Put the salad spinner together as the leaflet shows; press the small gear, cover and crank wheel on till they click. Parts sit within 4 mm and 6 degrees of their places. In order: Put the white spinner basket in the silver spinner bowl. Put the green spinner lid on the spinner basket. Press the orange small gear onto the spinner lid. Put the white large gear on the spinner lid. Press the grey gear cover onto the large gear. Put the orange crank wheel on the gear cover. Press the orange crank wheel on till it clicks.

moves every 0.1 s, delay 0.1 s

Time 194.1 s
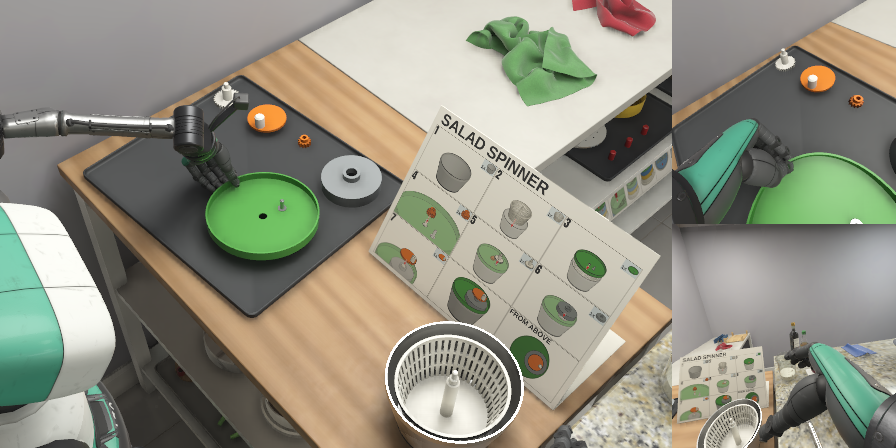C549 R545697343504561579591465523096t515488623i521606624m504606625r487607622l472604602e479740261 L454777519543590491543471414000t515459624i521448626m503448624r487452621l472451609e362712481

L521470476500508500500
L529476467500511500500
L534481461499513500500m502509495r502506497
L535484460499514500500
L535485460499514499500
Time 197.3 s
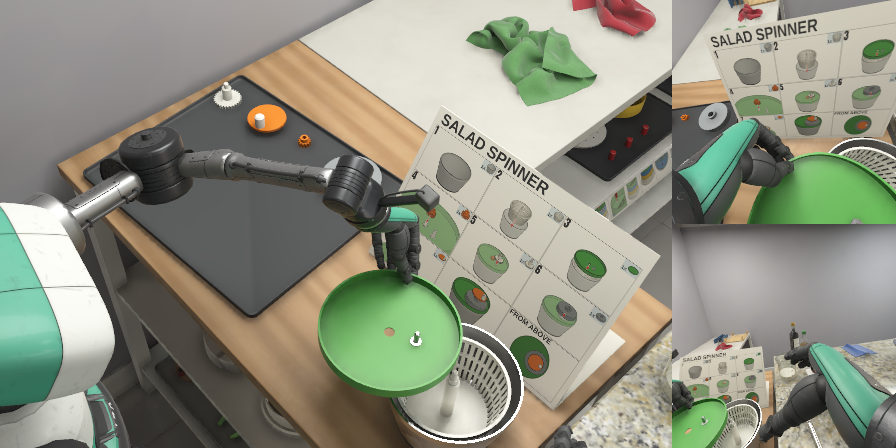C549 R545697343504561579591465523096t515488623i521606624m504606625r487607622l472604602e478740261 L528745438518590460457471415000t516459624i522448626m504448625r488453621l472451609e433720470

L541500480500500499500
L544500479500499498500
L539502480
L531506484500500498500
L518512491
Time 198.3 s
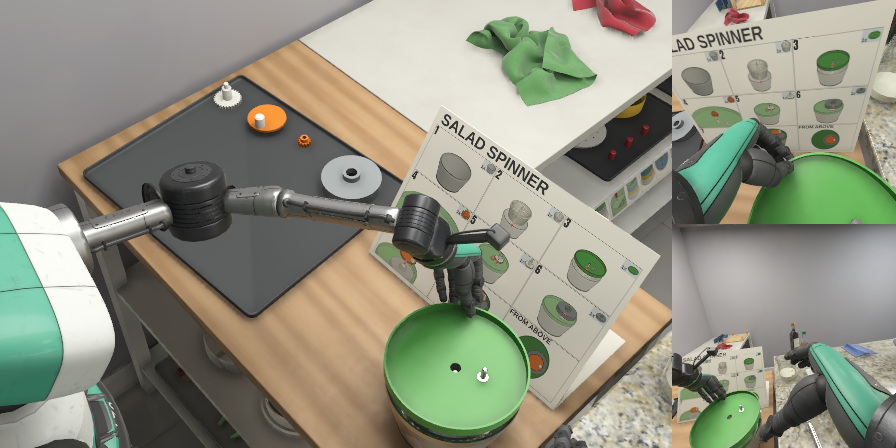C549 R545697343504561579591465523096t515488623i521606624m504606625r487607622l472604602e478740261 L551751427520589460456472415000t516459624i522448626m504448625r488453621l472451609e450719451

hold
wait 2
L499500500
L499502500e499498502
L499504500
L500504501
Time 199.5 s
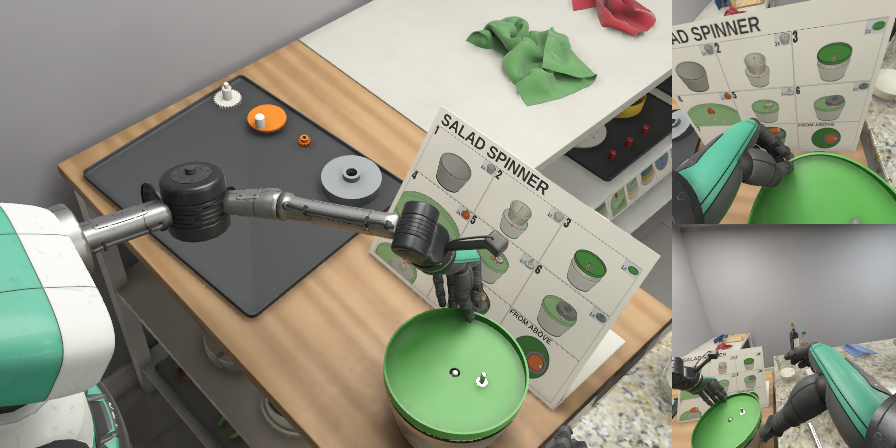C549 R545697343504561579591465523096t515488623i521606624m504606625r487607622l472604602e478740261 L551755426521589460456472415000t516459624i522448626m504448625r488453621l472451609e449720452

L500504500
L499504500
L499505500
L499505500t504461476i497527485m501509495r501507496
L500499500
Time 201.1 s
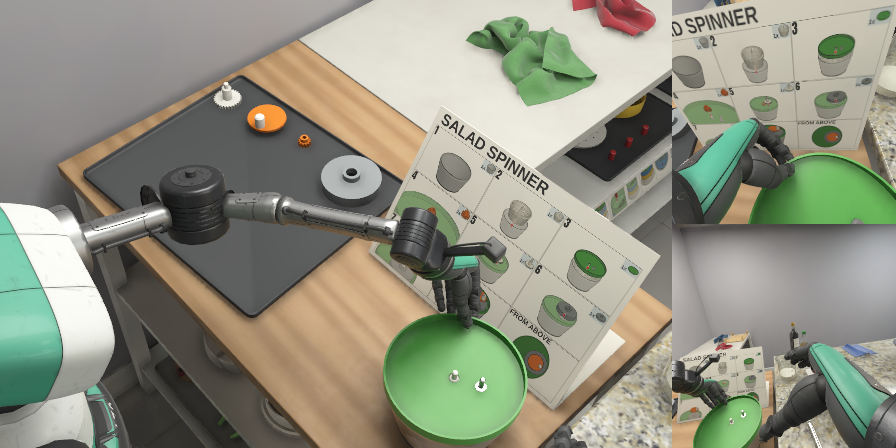C549 R545697343504561579591465523096t515488623i521606624m504606625r487607622l472604602e478740261 L551757426521589460456473415001t516462625i521447626m506447625r487452621l472451609e449721452

Lt500503499i500496499m500496500r500496500l500495500
Lt500508499i500488499m500492500r500490500l499485501
Lt500509500i500491500m499493501l500488500
Lt500504501r500490501l500494499
L500499500r500493501l501496499
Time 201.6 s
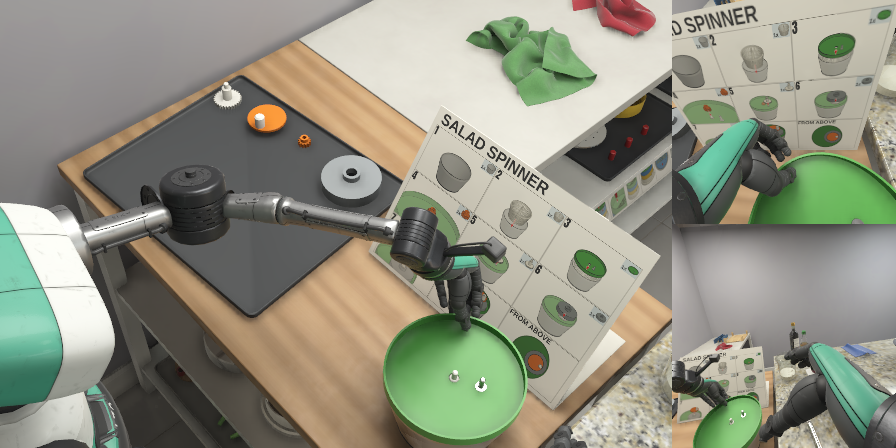C549 R545697343504561579591465523096t515488623i521606624m504606625r487607622l472604602e478740261 L551758426521589460456472415017t515469624i521437625m505439625r487443621l472438610e449721452

L500495500
L500488500
L500481500
L499476501
L498475502
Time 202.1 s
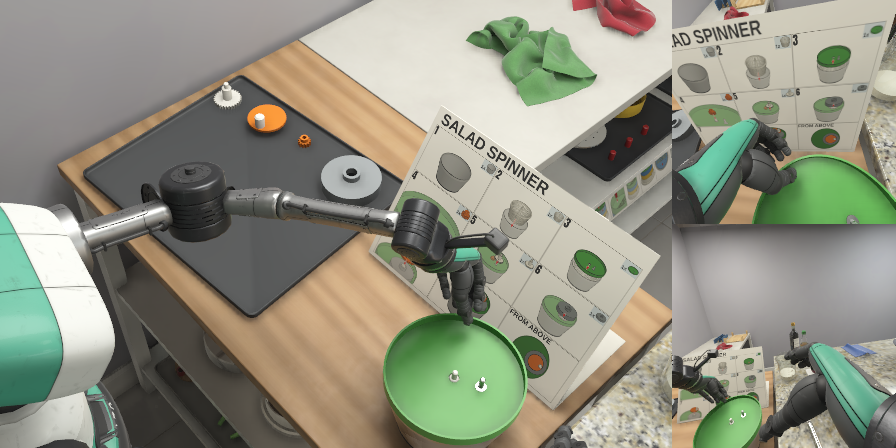C549 R545697343504561579591465523096t515488623i521606624m504606625r487607622l472604602e478740261 L551752426521589460456472415018t516470625i521436626m505437625r487436622l473434609e449719452

L498475503
L498483503
L499492501
hold
hold
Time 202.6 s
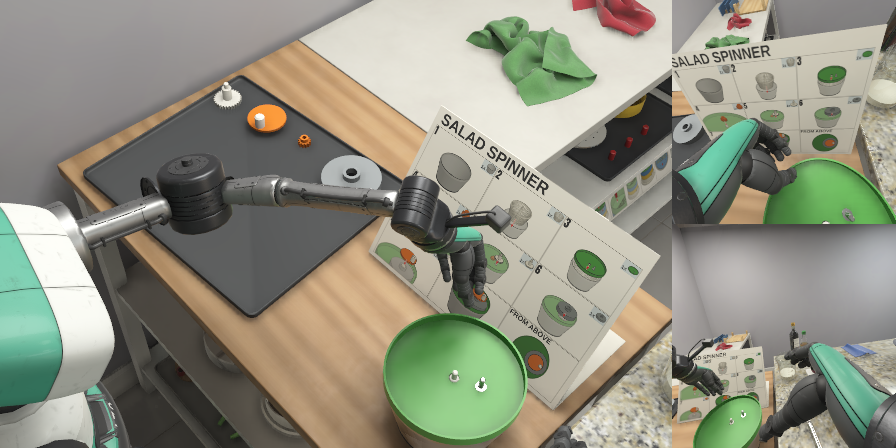C549 R545697343504561579591465523096t515488623i521606624m504606625r487607622l472604602e478740261 L550744427521589460456472415018t516470625i521436626m505437625r487436622l473434609e450715452

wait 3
Lt499502500i500497501m499501499
Lt499512502i499485503m500510490r501507496l500503499
Lt499528501i497470501m501519473r502521480l504516492
Lt500536498i495465497m502517459r503524461l506525476
Lt501530496i496475495m501505465r501514458l506522460
Lm501501480r500502468l501510462
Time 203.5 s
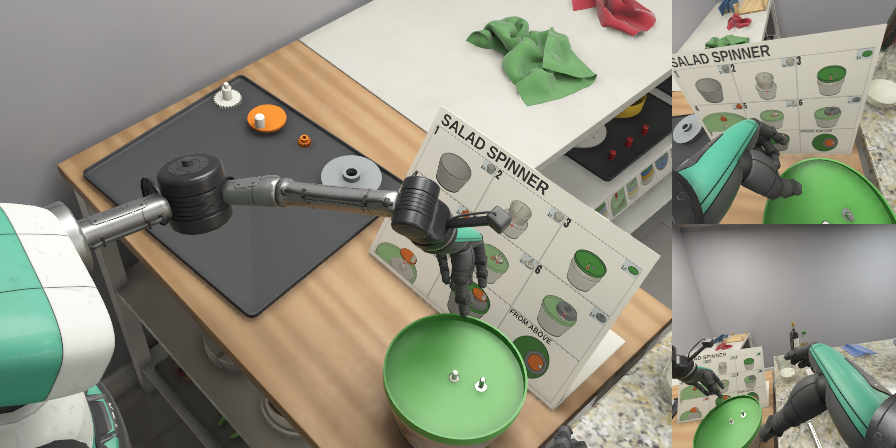C549 R545697343504561579591465523096t515488623i521606624m504606625r487607622l472604602e478740261 L550744427521589460456472415049t514495626i518407627m505457596r489458599l477452598e450715452

Lr500497487
Lm500501496r501500496l500499492
Lr501500498l501499497
Lr500500498
Lr500500498
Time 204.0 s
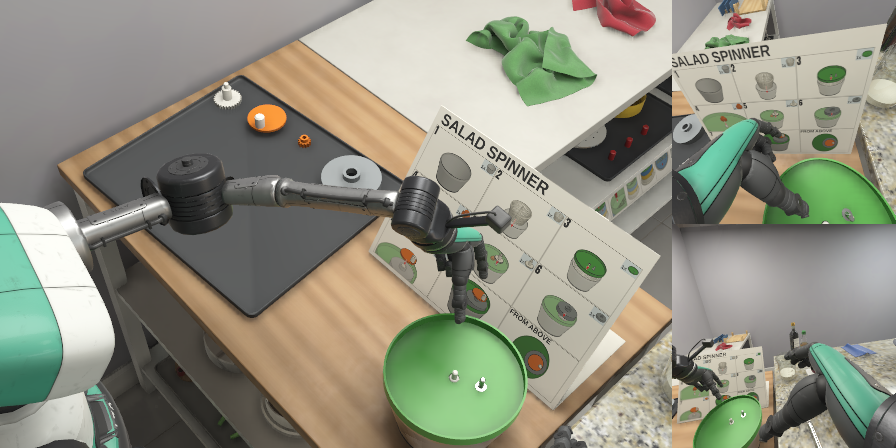C549 R545697343504561579591465523096t515488623i521606624m504606625r487607622l472604602e478740261 L550744427521589460456472415072t515512623i516395623m506457575r490460568l479461560e450715452

L497500505500499499500t499490502i499511502
L488502518501496498500t499484502i499517502r500500499
L479504531502494498500t500484501i500517501e479506528
L472505540503493497500t500489500i500513500e472507534
L470506543503492497500t500490500i500512500e468508533
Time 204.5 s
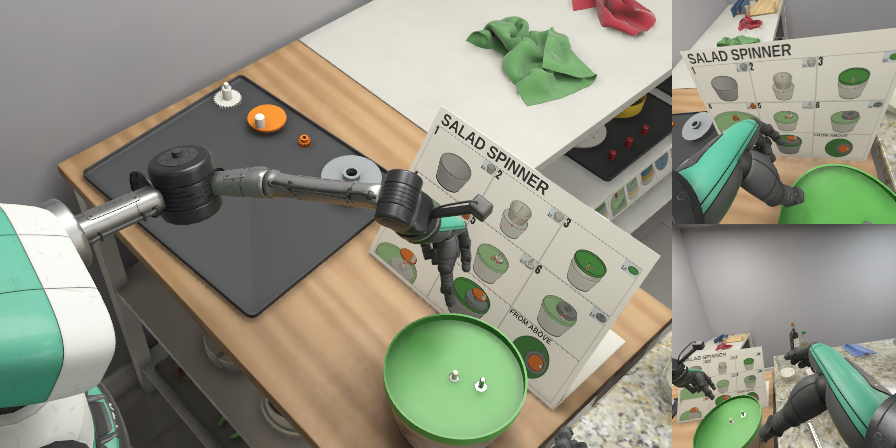C549 R545697343504561579591465523096t515488623i521606624m504606625r487607622l472604602e479740261 L545745436525590464460475412047t515496625i515413625m506457574r490460567l479461559e445717458

L469507544503492497500t500487500i500513500e466508531
L470506543503492497500t500488500i500511500e464506528
L469508543503491497500t500490500i500505500
L470506544503491497500t500500499i500504500
L470507544503492497500t501487497i502517496m500499498r500500498l500500499
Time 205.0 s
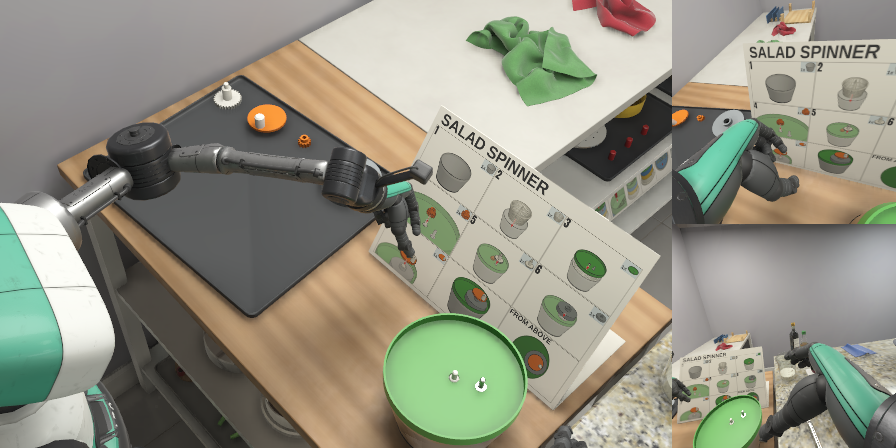C549 R545697343504561579591465523096t515488623i521606624m504606625r487607622l472604602e478740261 L529748459536589474473483405023t515480625i515428625m506457574r490460567l479461559e427721474

L470506544503492497500t500498500i500501500m500499500r500500499l500500501
L469506543503491496500t500493499i500505499m500499500l500501500
L469507543502491496500t500503501i499492502m500500501r500500501l500500501e462499513
L470507544503492497500i499495501e463497511
L470506544503492497500t500503501e465497508
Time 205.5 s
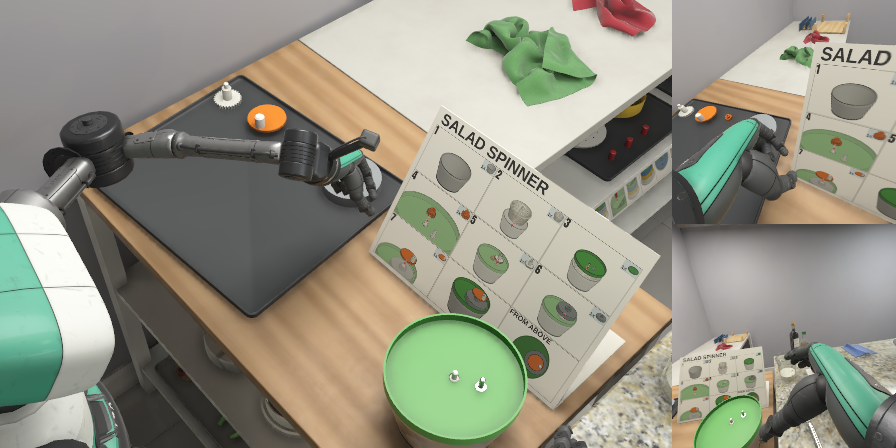C549 R545697343504561579591465523096t515488623i521606624m504606625r487607622l472604602e478740261 L514752483546588484487489401016t515475624i516433625m506456574r490460566l479461559e408723482

L470507543503491497500e466498506
L470506543503491496500e467497504
L470507544503491496500e468496503
L470506544503491496500
L469507544503491497500
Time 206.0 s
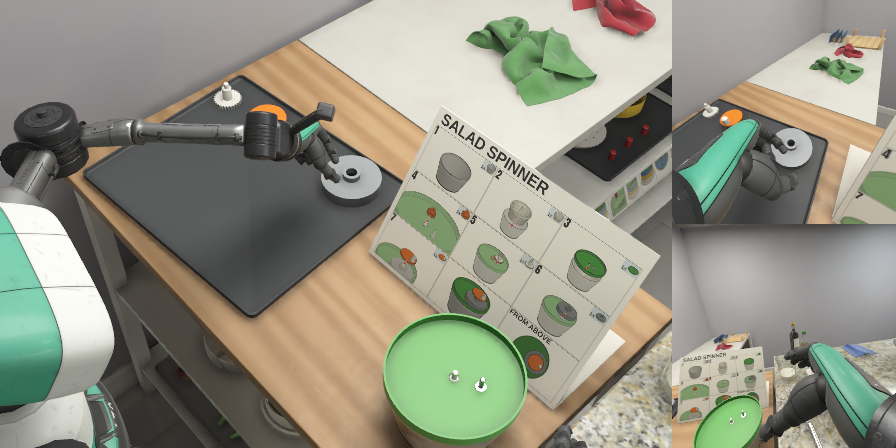C549 R545697343504561579591465523096t515488623i521606624m504606625r487607622l472604602e478740261 L499755506553585497502495400020t515477624i515429626m506456574r490460566l479461560e390721485

L470506544503492497500
L470507544503492497500
L470507544503492496500
L470508544503492496500
L472512543503492497500
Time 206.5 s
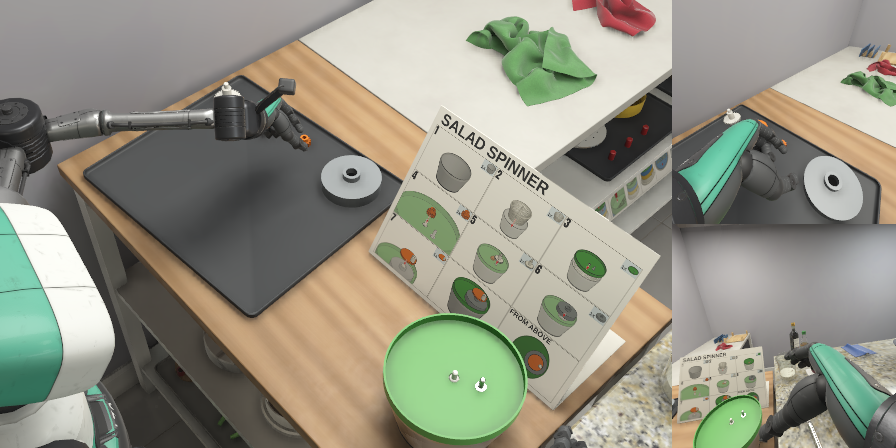C549 R545697343504561579591465523096t515488623i521606624m504606625r487607622l472604602e479740261 L484759529557581509516500401020t515477624i515429626m506456574r490460566l479461560e377719485

L476517541504490497500
L484523534504490496500
L495527521504491496500
L503524510503493497500
L504513503
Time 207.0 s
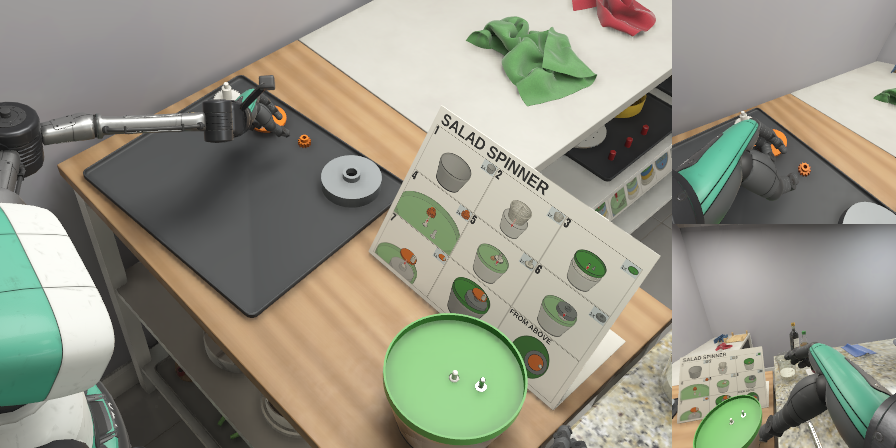C549 R545697343504561579591465523096t515488623i521606624m504606625r487607622l472604602e479740261 L476769546560577523532504405020t515477624i515429626m506456574r490460566l479461560e374720484

L501504500
hold
hold
hold
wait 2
L507506504500499500500
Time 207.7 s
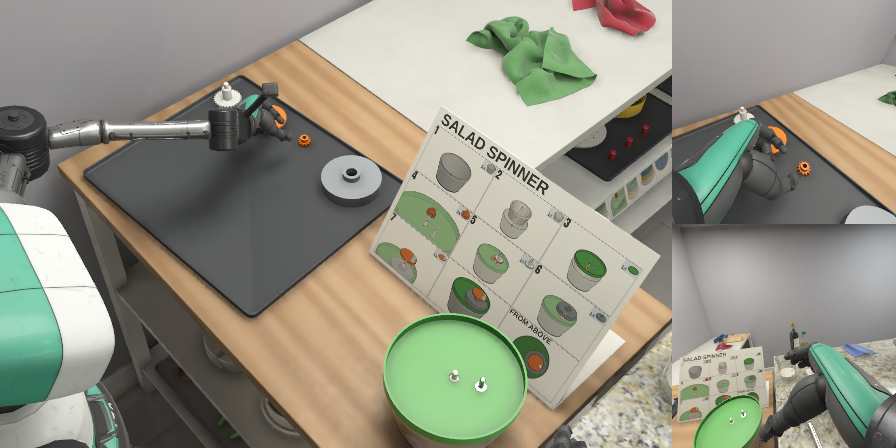C549 R545697343504561579591465523096t515488623i521606624m504606625r487607622l472604602e479740261 L476772547560576525534504406020t515477624i515429626m506456574r490460566l479461560e376722484

L514513508e519507501
L518517509
L516515508
L513515505
L509511504
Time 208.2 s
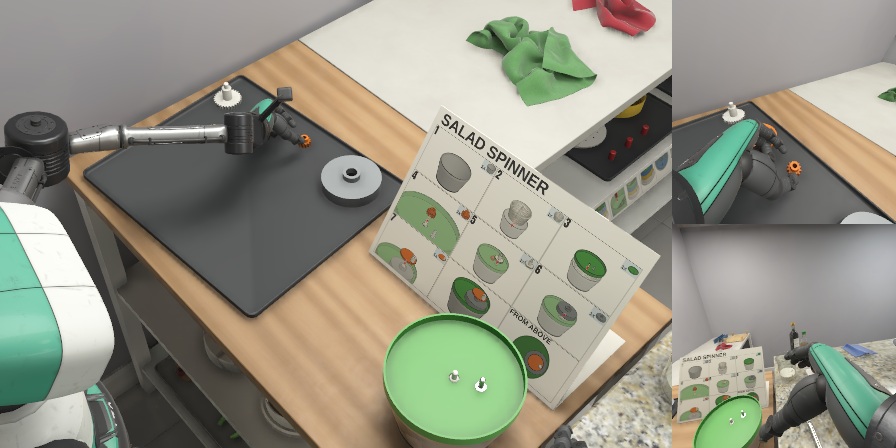C549 R545697343504561579591465523096t515488623i521606624m504606625r487607622l472604602e478740261 L483778550560576525534504406020t515477624i515429626m506456574r490460566l479461560e384726484

L505506502501500500500
hold
hold
hold
L500501500
L500502500
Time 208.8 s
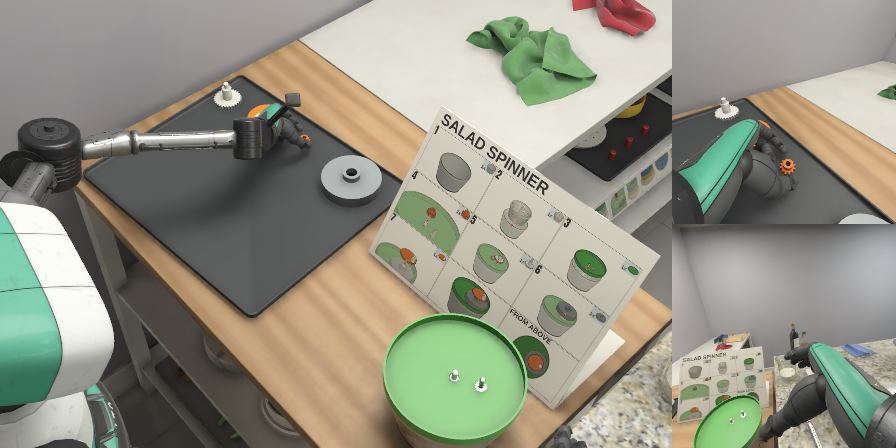C549 R545697343504561579591465523096t515488623i521606624m504606625r487607622l472604602e478740261 L485781551560576526534505406020t515477624i515429626m506456574r490460566l479461560e388728484

L500503500
L500504500
L500504499
L499503499
L499503500
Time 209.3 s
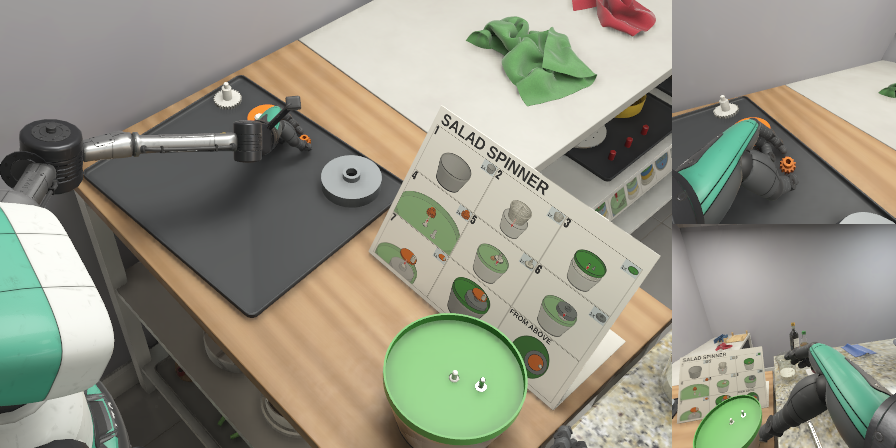C549 R545697343504561579591465523096t515488623i521606624m504606625r487607622l472604602e478740261 L485783551560576526534505406020t515477624i515429626m506456574r490460566l479461560e388729484

L500504500
L500504500
L500504500
L500499500
Lt498500500
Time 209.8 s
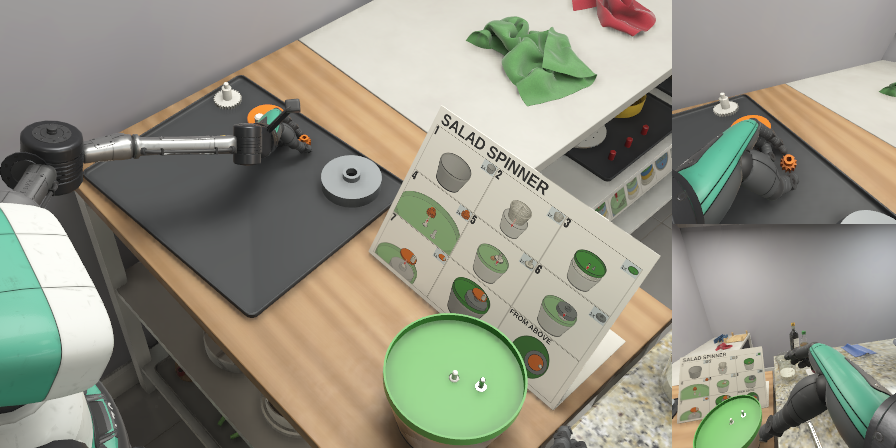C549 R545697343504561579591465523096t515488623i521606624m504606625r487607622l472604602e478740261 L485784551560576526534504406020t516477624i515429626m506456574r490460566l479461560e388729484

hold
hold
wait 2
L500498501500501500500
L500495502t500497500i500503500
Lt500495500i500506500
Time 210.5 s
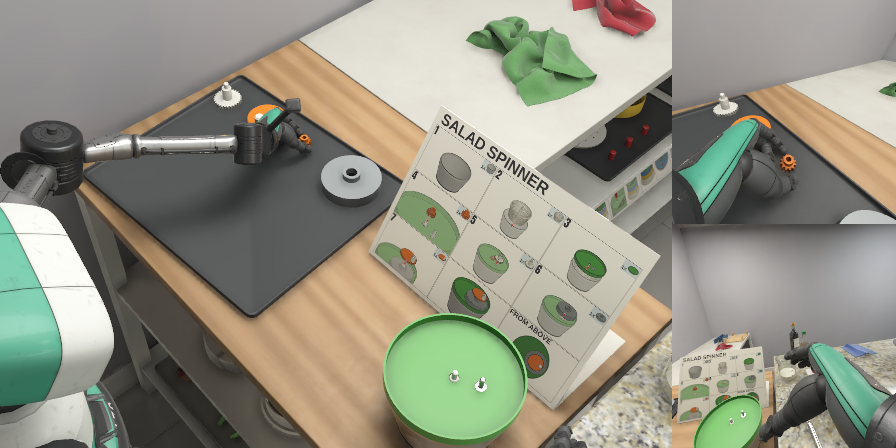C549 R545697343504561579591465523096t515488623i521606624m504606625r487607622l472604602e478740261 L485784551560576525534504406020t515477624i515429626m506456574r490460566l479461560e388729484

Lt500495500
Lt500495500i500506500
Lt500496500i500506500
Lt500496500i500506500
Lt500496500i501506500
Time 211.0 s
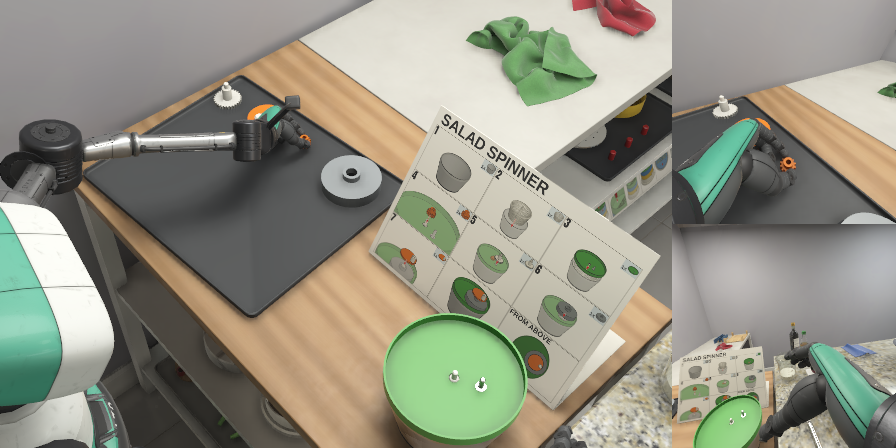C549 R545697343504561579591465523096t515488623i521606624m504606625r487607622l472604602e478740261 L485783552560576525534504406009t515470624i515437626m506456574r490460566l479461560e388729484

Lt500495500i501507500
Lt500497499i501505498r500500499l500500499
Lt501495498i501506497m500500497r500500497l500500497
hold
Li500503499m500500497r500500497l501500497
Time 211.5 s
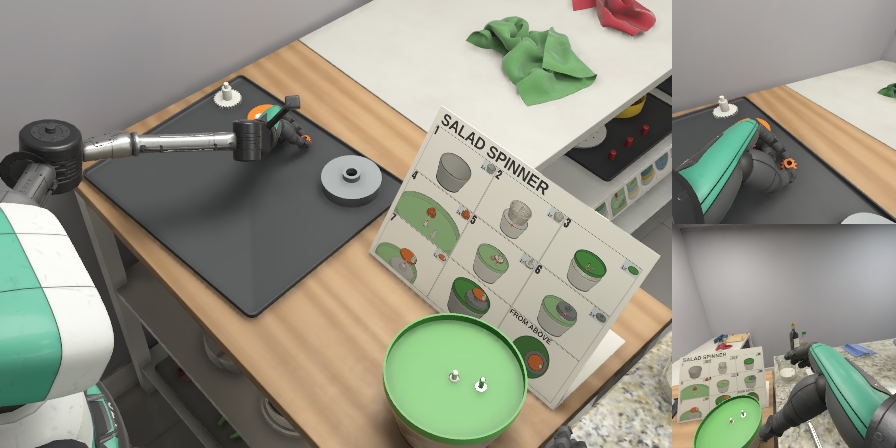C549 R545697343504561579591465523096t515488623i521606624m504606625r487607622l472604602e478740261 L485783551560576525534504406006t515469625i516442625m506456573r490460565l479461559e388729484

Lt500495499m500500497r500499498
Lr500499498l500499498
Lt500496499m500500498
L500498500
L500490500
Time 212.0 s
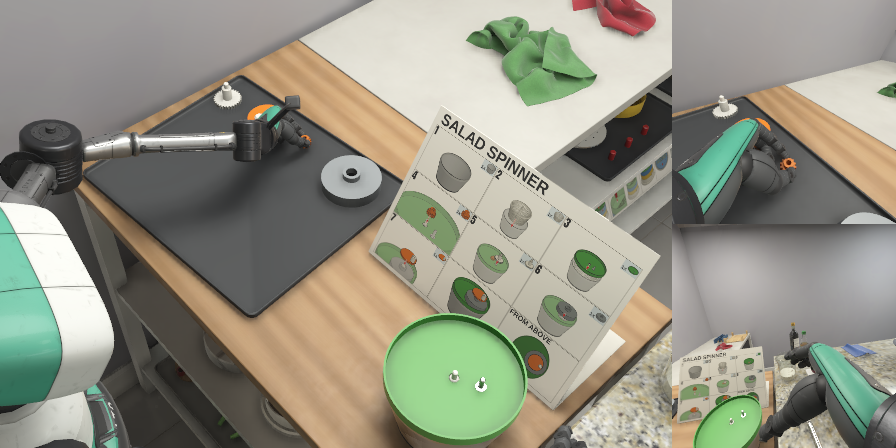C549 R545697343504561579591465523096t515488623i521606624m504606625r487607622l472604602e478740261 L485783551560576525534504406005t515469624i516441626m506456569r490459561l479460555e388729484

L500481498
L502472492499502500500
L504470483499503500500
L508473470500506500500
L512480458500509500500
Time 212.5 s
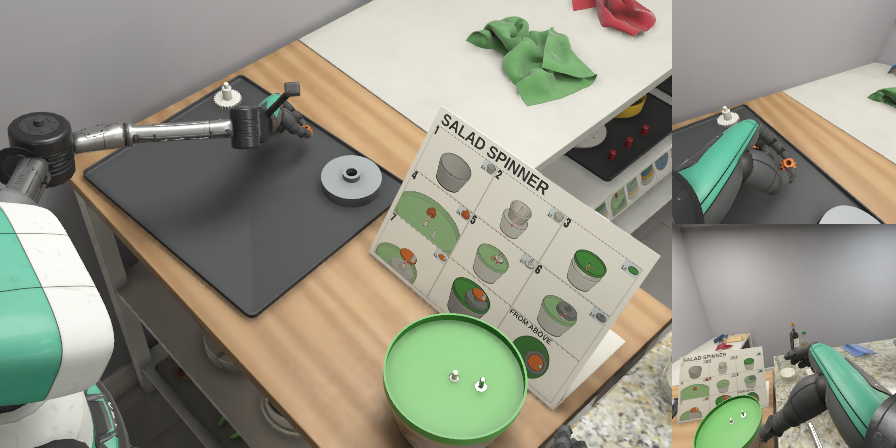C549 R545697343504561579591465523096t515488623i521606624m504606625r487607622l472604602e478740261 L487771547561576523531504405005t515469624i516441625m506456569r490459561l479460555e385725484

L514485452500510500500
L514489450500511500500t500494499i501505499m500500499r499499499
L514490449500511500500t500493498i501506498m500500498r499499498l500500499
L514491449499511501500t500492498i501507498m500500498e500495501
L515490449499510501500i501508498m500500498r500500498l500499498
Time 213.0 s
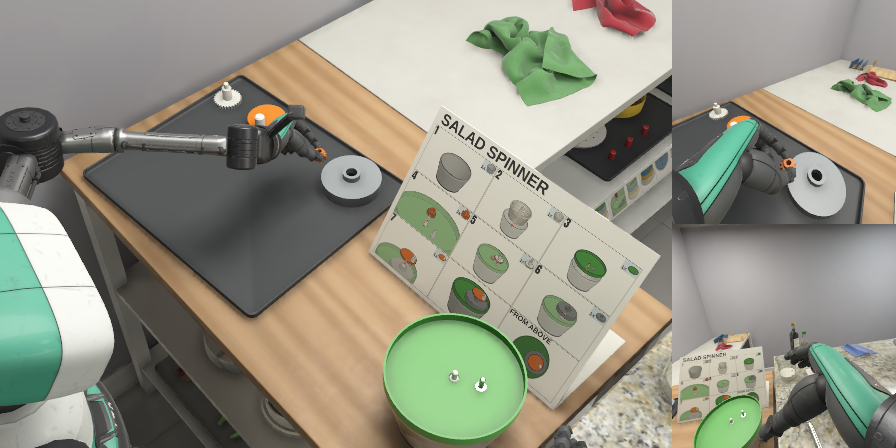C549 R545697343504561579591465523096t515488623i521606624m504606625r487607622l472604602e478740261 L494764521564576512513505401005t515468624i516442625m506456567r490458560l478460554e381723484

L515490450500510500500m500500498
L515490449500511500500r500499498
L514490449499511500500t501492498
L515489449499511500500
L515490450500510500500
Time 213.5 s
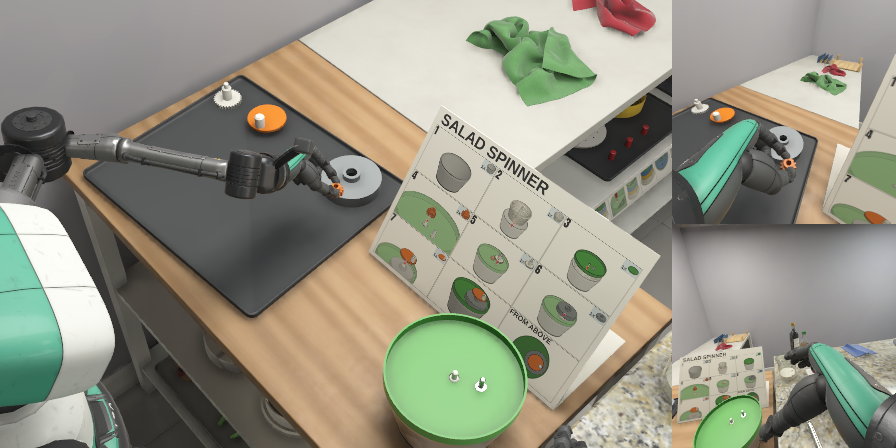C549 R545697343504561579591465523096t515488623i521606624m504606625r487607622l472604602e479740261 L501758494565576500495504400005t515468624i516442626m506456565r490458558l478459553e384723485

L515490450500510500500t501495499i501505499e517502500
L515490450500511500500i501504499m500500501r500501501l501501501
L514489450500511500500m500500502r500501502
L514490449499510500500l501501502
L515490449499510500500t500495499
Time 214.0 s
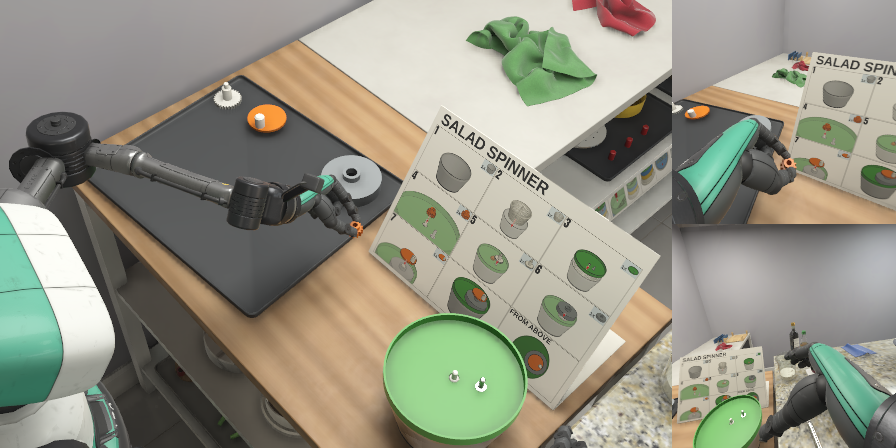C549 R545697343504561579591465523096t515488623i521606624m504606625r487607622l472604602e479740261 L508753468564576488477505403005t516468624i516441626m506456567r490458559l479460553e393725484

L515490449500511500500e527503495
L516490450500511500500e530502493
L517490450500510500500e533502491
L519493451500510500500e535504488
L522494451500511499500e535504486
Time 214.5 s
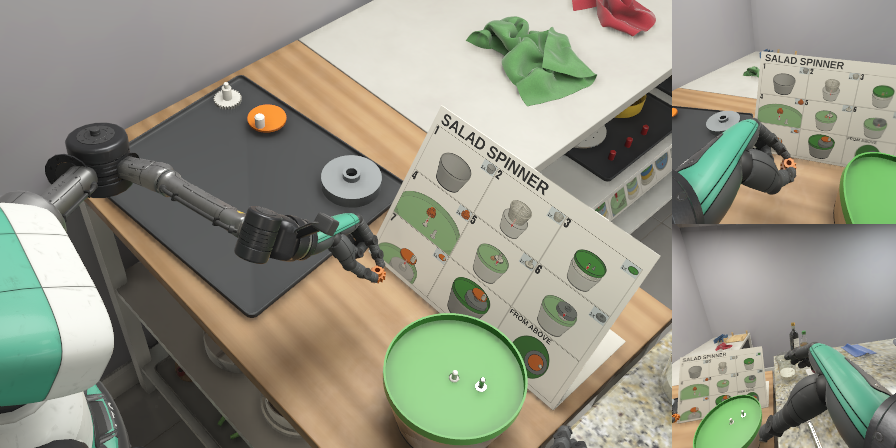C549 R545697343504561579591465523096t515488623i521606624m504606625r487607622l472604602e478740261 L516748441560576477459504409005t515468625i516441626m506456567r490458560l479460554e408728481

L524497452500511500500e535504484
L525498453500510500500e535502482
L527498456500510500500
L528500459499510500500
L525501465499509499500t501494498i500506498
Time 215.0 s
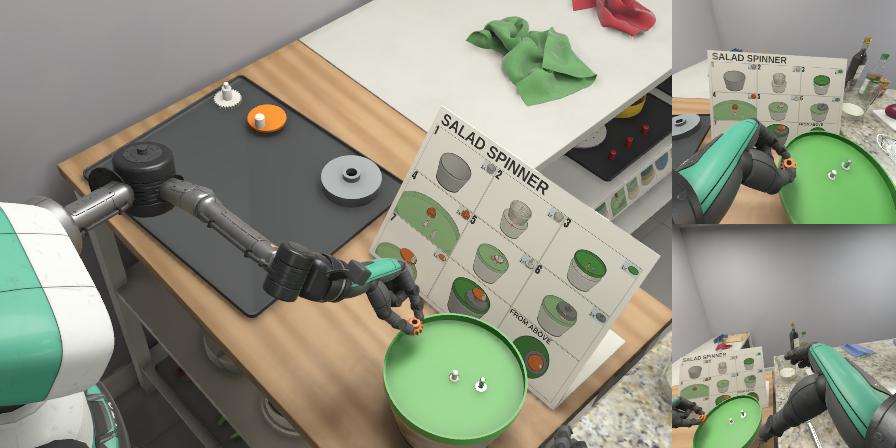C549 R545697343504561579591465523096t515488623i521606624m504606625r487607622l472604602e478740261 L529747417555576466443504418005t515468625i516441626m506456567r490458560l479460555e427729472

L519501473500506499500t501492498i501508498l500500499
L510500485500503499500t501491498m500500499r500500499l500499499
L503499495m500500498e504497498
Lt501492498r500499499l500499499
Lt500495499i500506498
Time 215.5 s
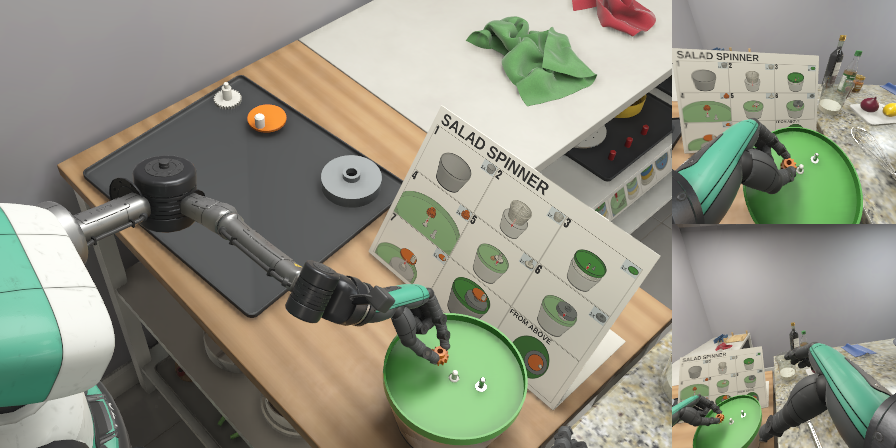C549 R545697343504561579591465523096t515488623i521606624m504606625r487607622l472604602e478740261 L536747407552576461437504422005t516468625i516442626m506456566r490458559l478459553e435730465

L500500500m500500501r500500501l501501501
Lm500500502
Lt501493498
hold
L501500499
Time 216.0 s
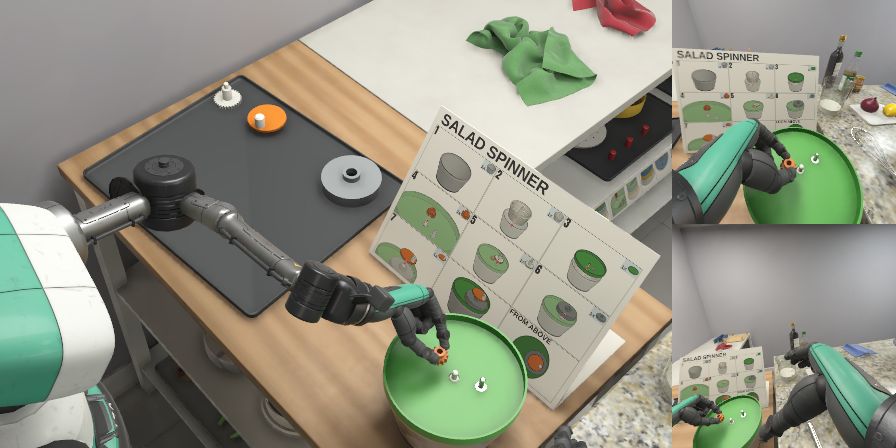C549 R545697343504561579591465523096t515488623i521606624m504606625r487607622l472604602e479740261 L536747407553576461437504422005t516468625i516442626m506456567r490458560l479460554e435730465

L508501495
L514502490
L514504489
L510506492
L505504497
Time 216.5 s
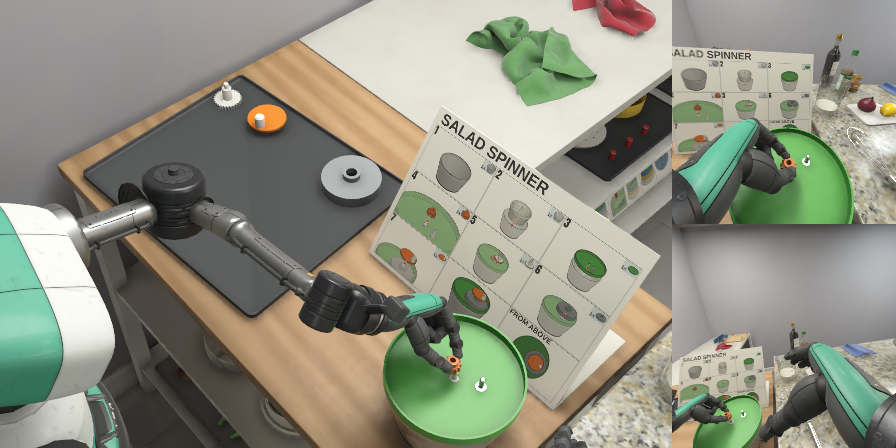C549 R545697343504561579591465523096t515488623i521606624m504606625r487607622l472604602e478740261 L541749403552576461437504423005t516468625i516441626m506456567r490458560l479460554e439730462

L501501500
Lt500494499i501506498m500501501r500500501
hold
hold
hold
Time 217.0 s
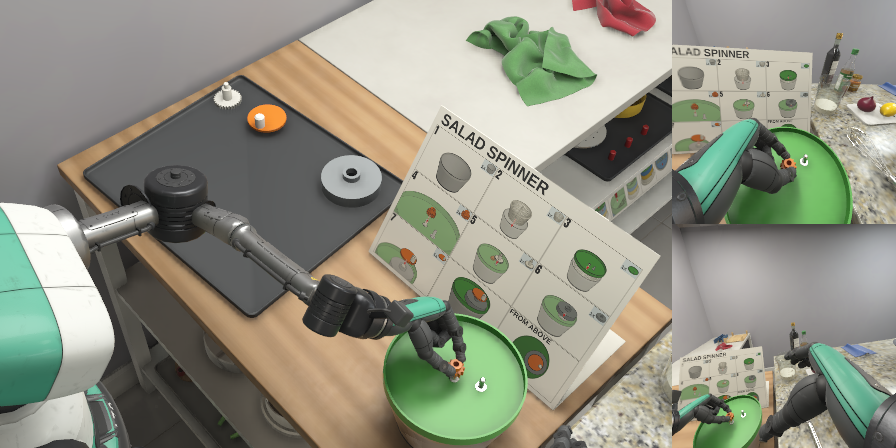C549 R545697343504561579591465523096t515488623i521606624m504606625r487607622l472604602e478740261 L542750403553576461437504422005t516468625i516442626m506456568r490458561l479460554e440730461

L500502500
L500504500
L500505499
L500505499
L500505500
